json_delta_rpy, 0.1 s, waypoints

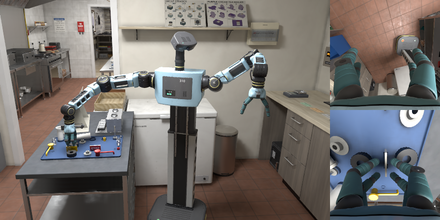R 402 -625 65, 0 0 -100, 93 36 0, 22, tips 19 -19 131, 19 19 131, -19 19 131, -19 -19 131. L 345 478 367, 0 0 -100, 0 -100 0, 112, tips 19 66 131, 19 -66 131, -19 -66 131, -19 66 131. Base. Camera 1784 393 820, -91 -26 -31, -28 96 1

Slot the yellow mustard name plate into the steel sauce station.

{"right": {"position": {"x": 0.1, "y": -0.5, "z": -18.9}, "rotation": {"roll": -0.1, "pitch": -0.1, "yaw": 0.0}, "thumb": {"thumb_x": 0.0, "thumb_y": 0.9, "thumb_z": -0.5}, "index": {"index_x": 0.0, "index_y": -0.2, "index_z": 0.2}, "middle": {"middle_x": 0.0, "middle_y": -0.3, "middle_z": 0.2}, "ring": {"ring_x": 0.0, "ring_y": 0.5, "ring_z": 0.3}}, "left": {"position": {"x": 0.0, "y": -0.1, "z": 0.0}}, "base": {"forward": 0.3, "left": 0.0, "turn_left": 0.0}}
